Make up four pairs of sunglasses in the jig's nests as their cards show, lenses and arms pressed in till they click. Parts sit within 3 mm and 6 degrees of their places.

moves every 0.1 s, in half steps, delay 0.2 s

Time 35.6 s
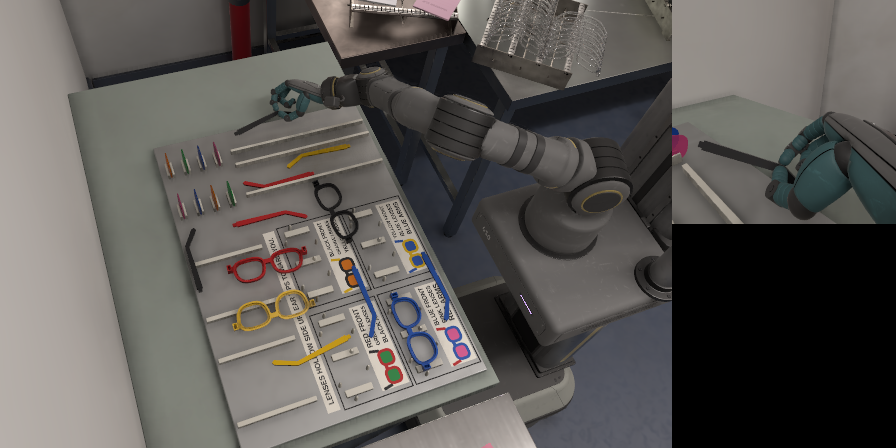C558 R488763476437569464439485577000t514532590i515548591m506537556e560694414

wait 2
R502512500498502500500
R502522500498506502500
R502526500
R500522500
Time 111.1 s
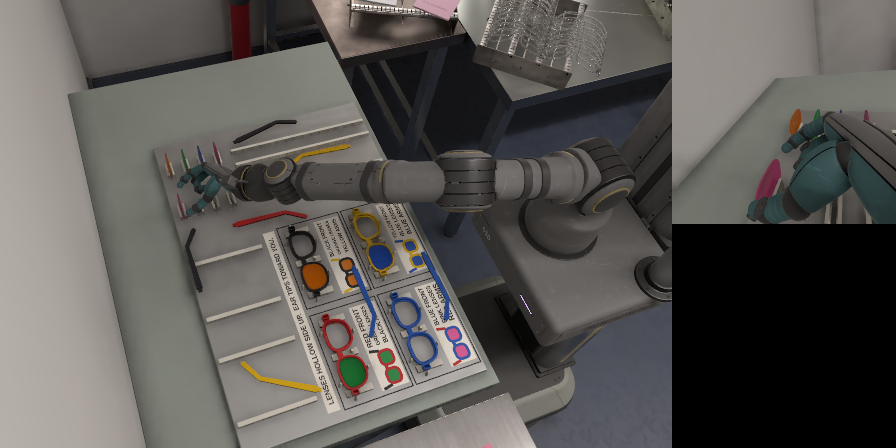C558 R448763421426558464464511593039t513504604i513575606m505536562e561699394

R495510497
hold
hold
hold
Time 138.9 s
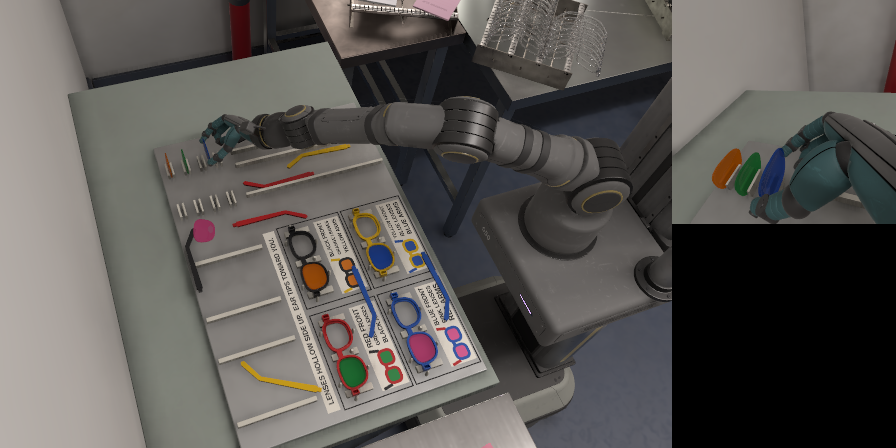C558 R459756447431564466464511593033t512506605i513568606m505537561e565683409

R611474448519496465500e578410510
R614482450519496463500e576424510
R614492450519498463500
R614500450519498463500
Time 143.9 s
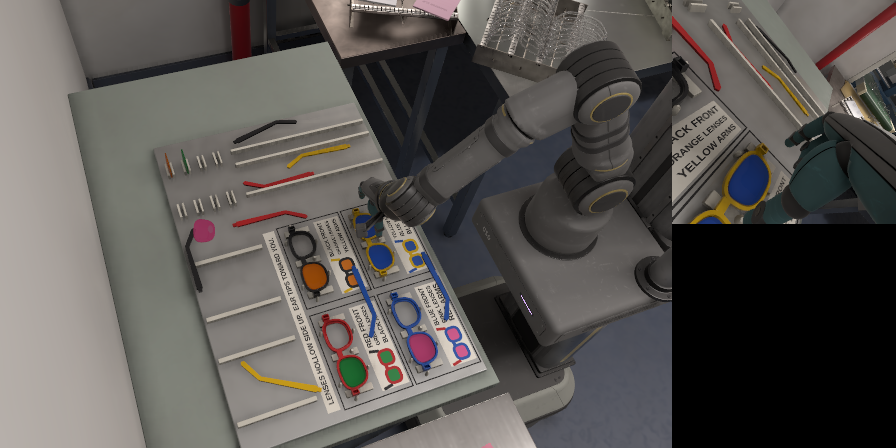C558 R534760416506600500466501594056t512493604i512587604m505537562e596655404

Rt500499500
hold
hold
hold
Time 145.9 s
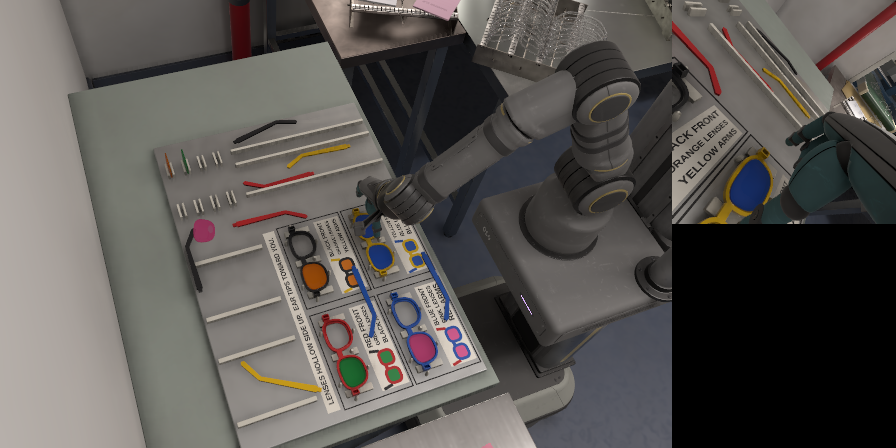C558 R529760417500600498467502594051t513496604i512581606m505537562e594656405

R392496545485500535500t500504501i500504499
R390496545483502537500t500511500i500499500m500500499
R388498546484502539500t500502500i500498499m500500501
R388498548484502539500t500504500i500495500m499500500
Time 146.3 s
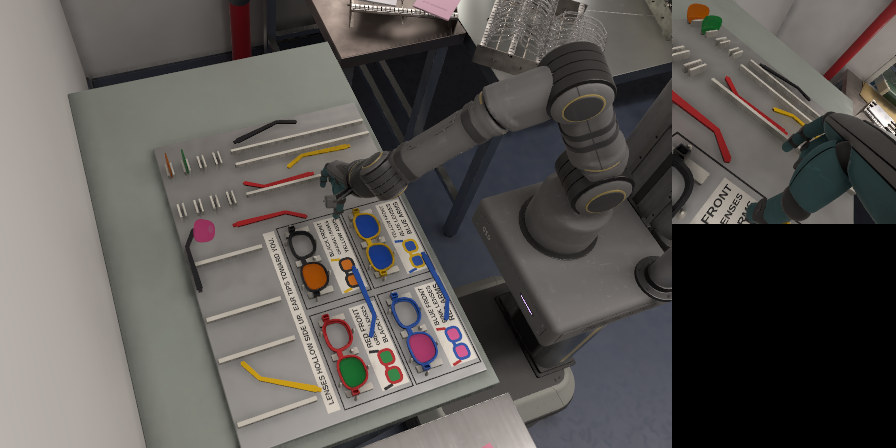C558 R510759425480597488467504594041t513504605i512579606m505537562e588659407

R390498547483500537500t501510500i501490500m500500498e449540500
R390496547483500537500t500499500i500501500m500500501e447546496
R388496546483502537500t500495500m500500501
R388498546484502539500
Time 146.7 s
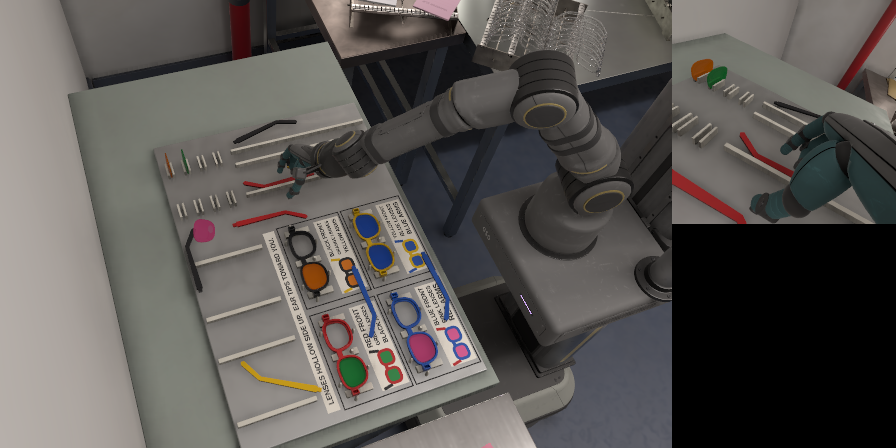C558 R489759433458588479466507594030t513511605i513570606m505536561e579666408

R388498548484502539500
R388496546485502537500
R387496544485502537500
R391498541485500535500
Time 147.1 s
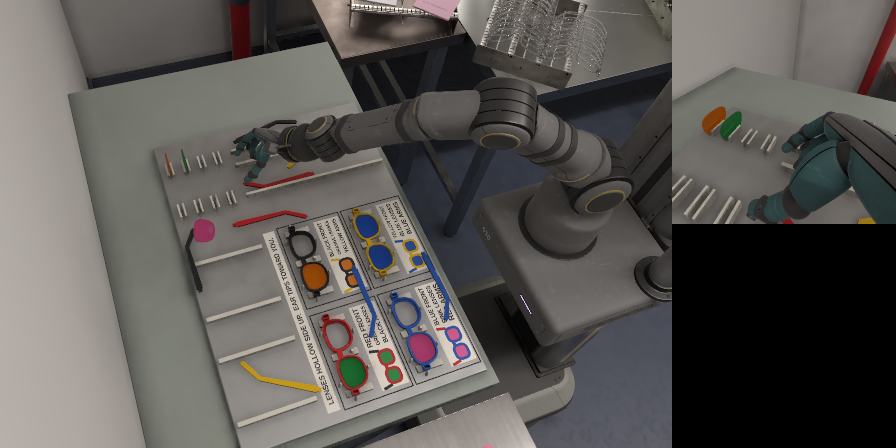C558 R469758442439574471466508594039t513504605i513575606m505537562e568679405

R410498532488500530500
R433498524491500524500
R462498514494500515500
hold
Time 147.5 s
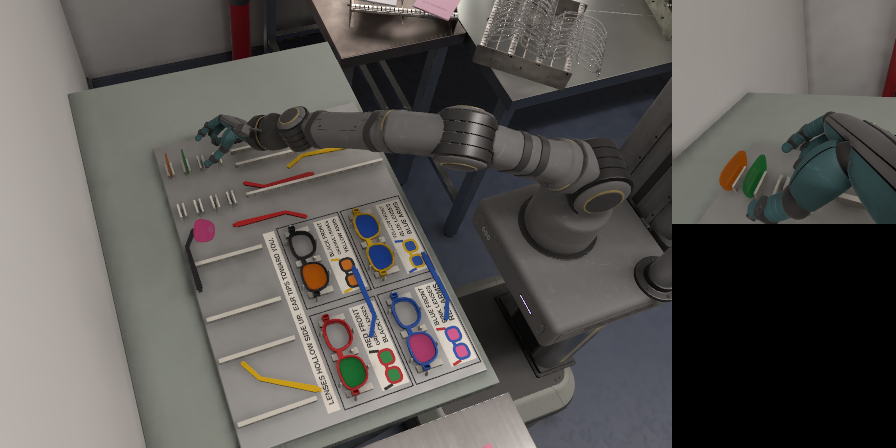C558 R453758447428561467465509593040t513504605i513575606m505537562e561692408

hold
R498498500
hold
hold
R489520496498500498500
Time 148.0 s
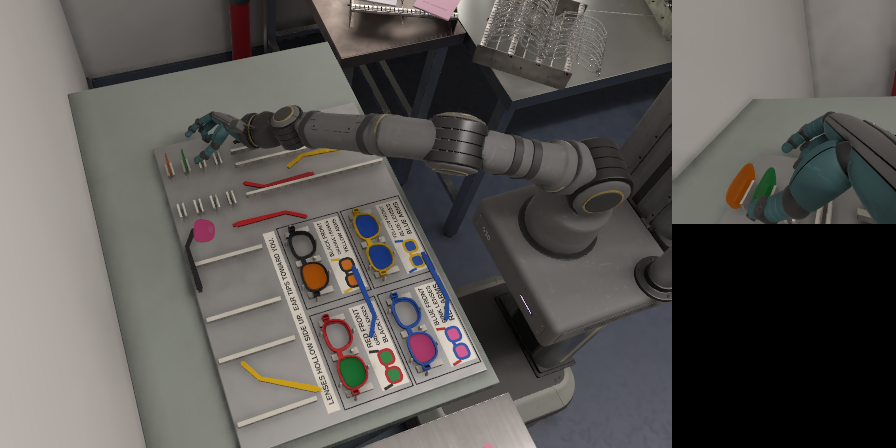C558 R449757448425557465464509593040t513504605i513575606m505537562e559697409

R480538491497500496500
R479542493497500496500
R483532495
R487520496
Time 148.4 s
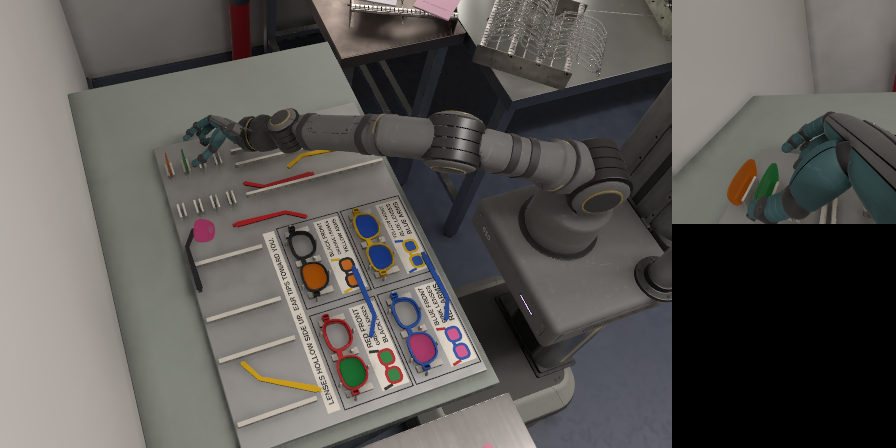C558 R448761448426557465464511593040t513504605i513575606m505537562e558700412

R491514497
R496508501
hold
R500500500
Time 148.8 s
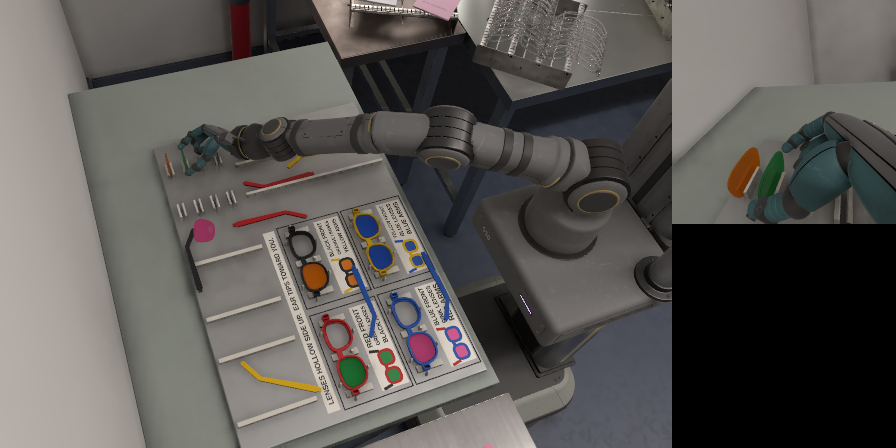C558 R445766447426558465464511593040t513504605i513575606m505537562e558704418

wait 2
Rt500502500i500499500
Rt500504500i500497500
hold
Rt500503500i500497500
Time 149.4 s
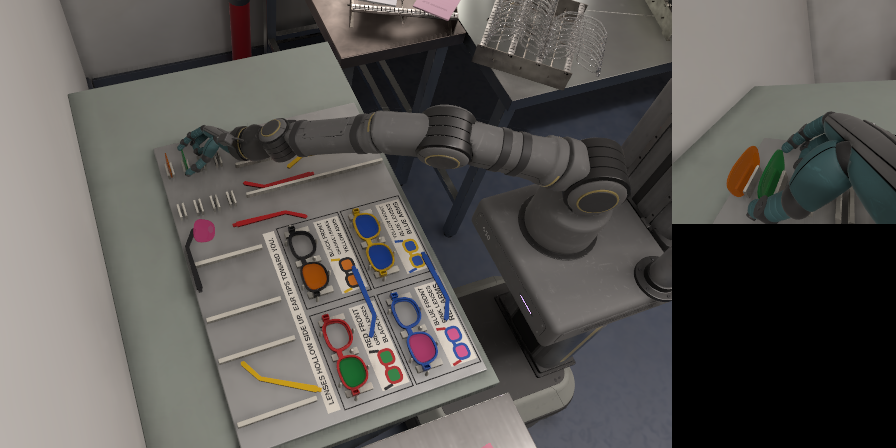C558 R445766447426558464464511593038t513505605i513575606m505537562e558704418

Rt500503500i500497500
Ri500497500
Rt500499500i500501500
Rt500499500i500500499m500500499
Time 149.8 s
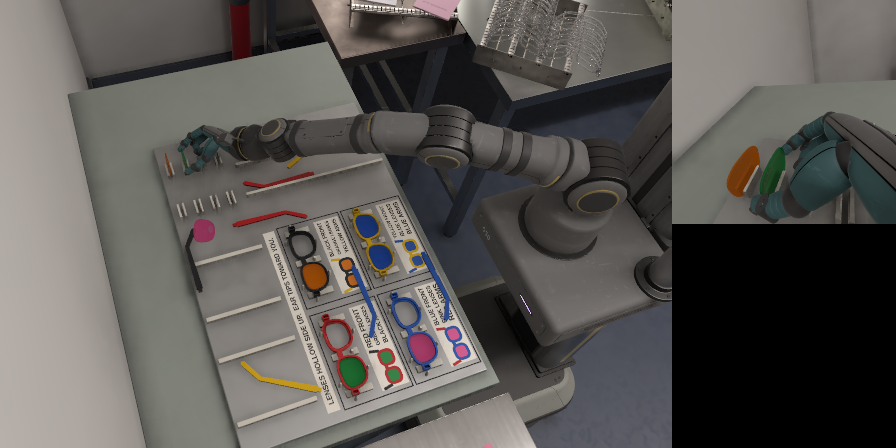C558 R445766447426558464464511593032t513509605i513570606m505537562e558704418

R500498500
R500486498t500501500i500499500
R503470495500500498500i500498501m500500501
R517452479503500493500
R534442460504498489500i500498500m500500499
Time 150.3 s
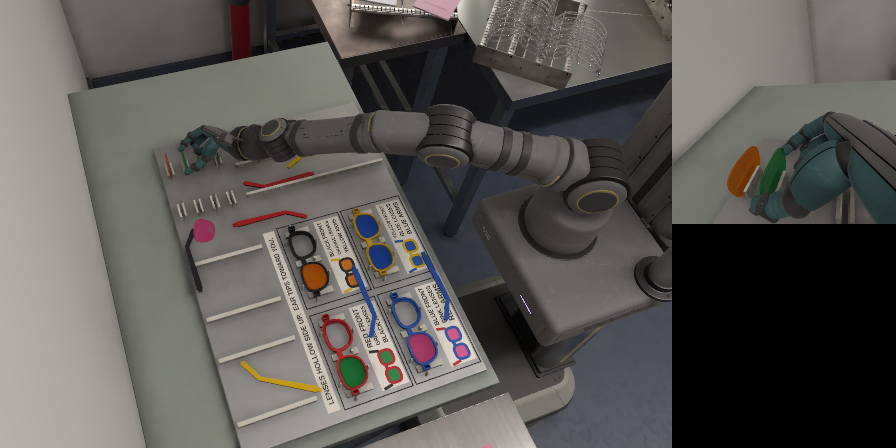C558 R445766447426558464464511593033t513508605i513570605m505537562e558704418

R556446433509498480500
R572456416512498476500
R578466403514498472500
R582472400514498472500e547420466
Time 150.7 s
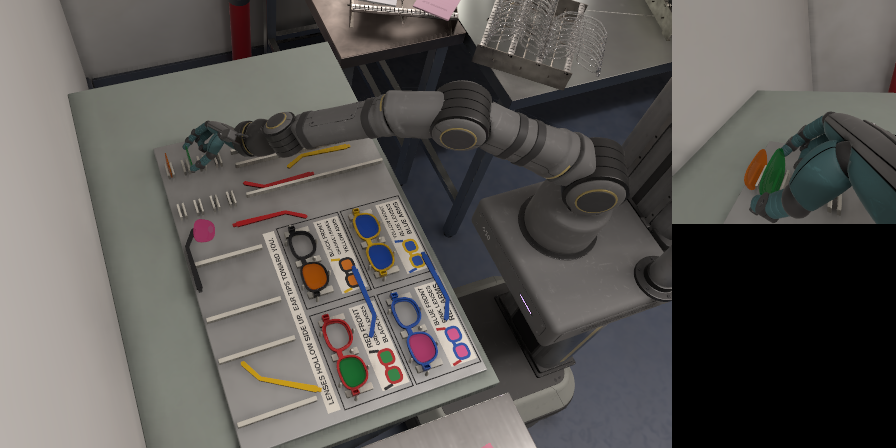C558 R450757441430563466465511593032t513508605i513569606m505537561e562690419

R582478400514498472500e545434467
R582482400514498472500e543444467
R582488402514498470500e538458470
R582494400516498469500e534466470
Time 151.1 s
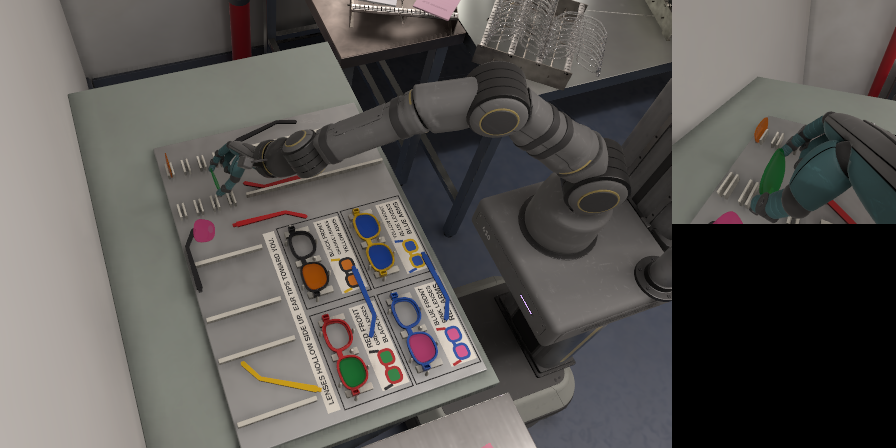C558 R467751421444578472465508593032t513508605i513569606m505537561e572672411

R582500400516498469500e528476469
R582504400514498472500
R582508402514498472500
R582512402514498472500
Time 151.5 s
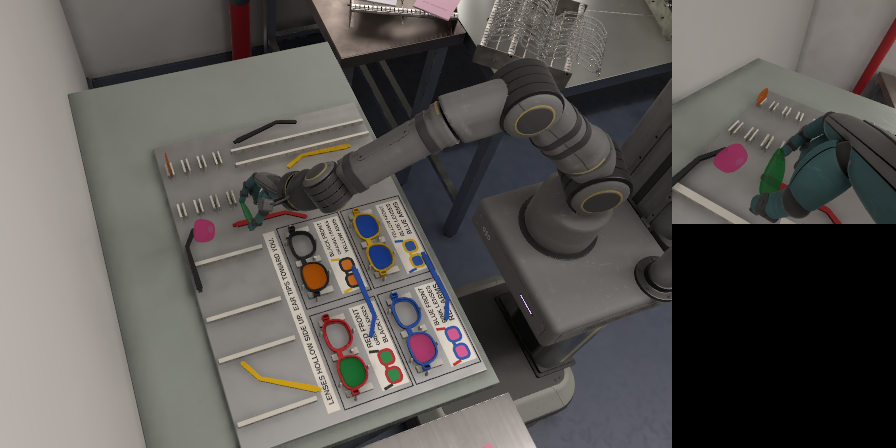C558 R482750403459589480465506594032t513508605i513569605m505537561e578667405

R580518403516498469500
R578522403514498472500
R576528403514498472500
R576534405514500472500
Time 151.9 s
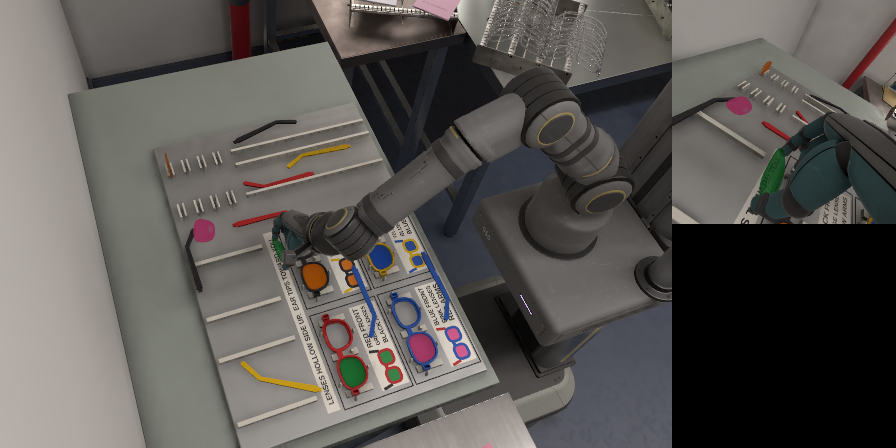C558 R496752388473595487465503594032t513508605i513569605m505537561e579667401

R575534408514500472500
R571530412512500474500
R560522428511498480500
R544514447508498485500
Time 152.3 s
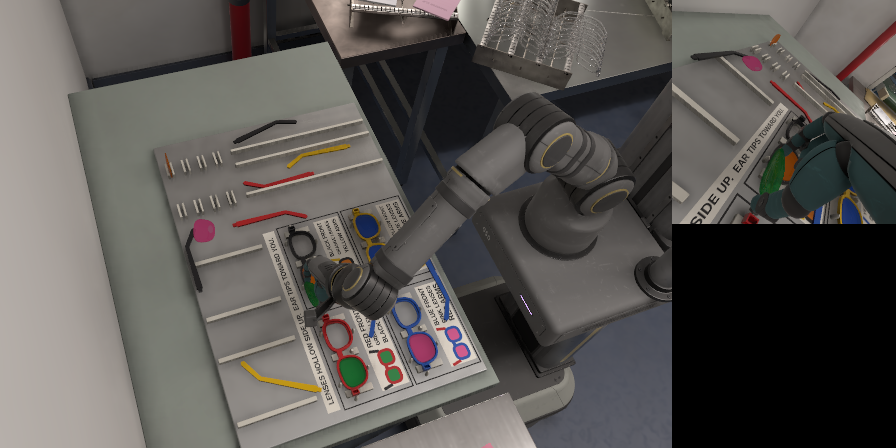C558 R510758370491599495465501594032t513508605i513569605m505537561e577671393

R526508472
R510502488
R502500500500500498500
hold
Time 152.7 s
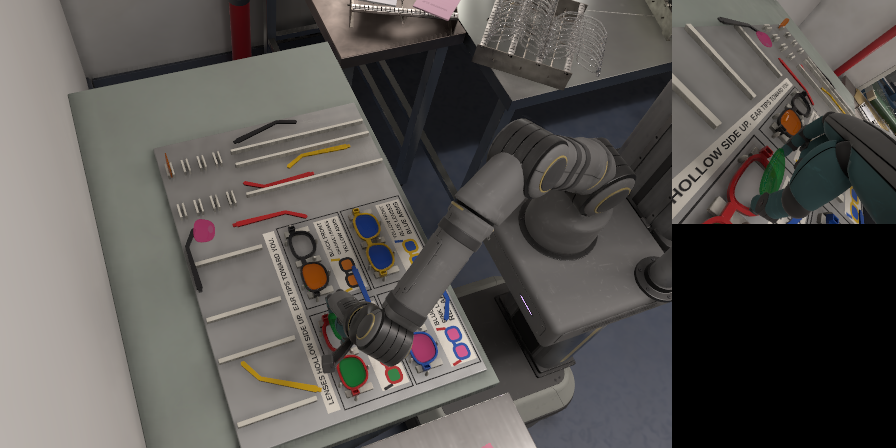C558 R520761359501600501464500593032t513508605i513569605m505537561e576675386

hold
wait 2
R498498502
R496498503
hold
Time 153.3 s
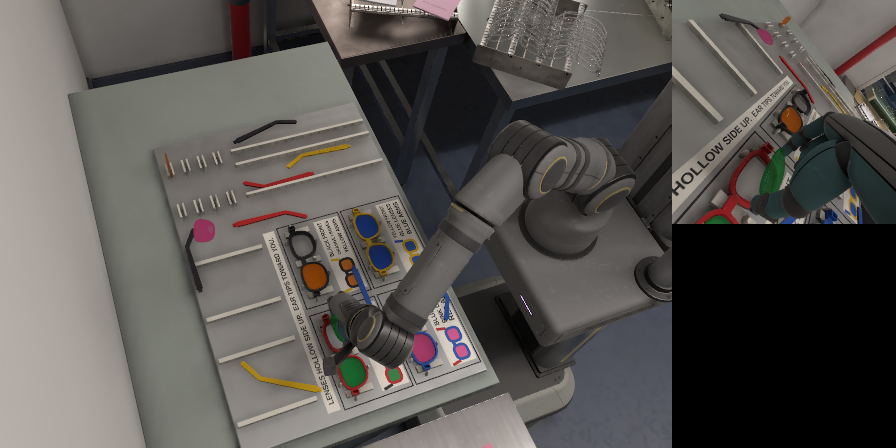C558 R520761359502600501464500593032t513508605i513569605m505537561e576675386

hold
hold
R500506500499500496500
R498514500501502494500
R498518500
